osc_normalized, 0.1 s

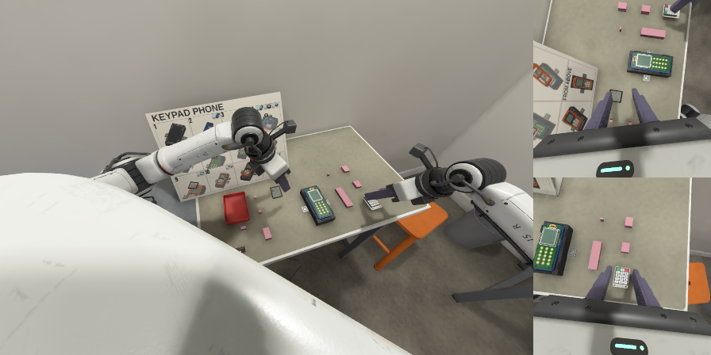R 593 -133 56, 30 31 -90, 72 -69 0, 47. L 458 159 98, 30 -20 -93, -47 -88 4, 46. Base. Head 28 52. Camera 136 36 558, 54 29 -79, 48 -88 0

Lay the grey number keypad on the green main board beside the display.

[0.000, 0.000, 0.000, 0.000, 0.000, 0.000, 0.26, -0.073, 0.158, 0.004, 0.015, 0.017, 0.129, 0.28, 0.000, 0.000, 0.000, 0.000, 0.000]
